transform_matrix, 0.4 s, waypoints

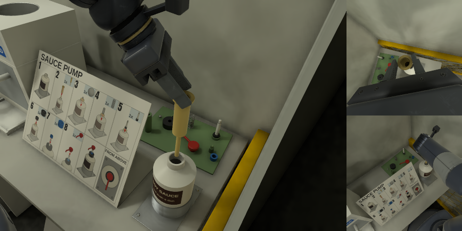R 455 -240 368, 31 -54 -78, -87 -50 0, 40. Base. Camera 149 -397 613, 65 37 -66, 54 -84 7
matrix: 0.393 -0.866 0.309 0.455 -0.679 -0.500 -0.537 -0.240 0.620 0.001 -0.785 0.368; gripper: 0.040
base: 0.000 0.000 0.000

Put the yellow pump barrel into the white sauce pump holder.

matrix: 0.393 -0.866 0.308 0.455 -0.679 -0.499 -0.538 -0.242 0.620 0.003 -0.784 0.254; gripper: 0.037
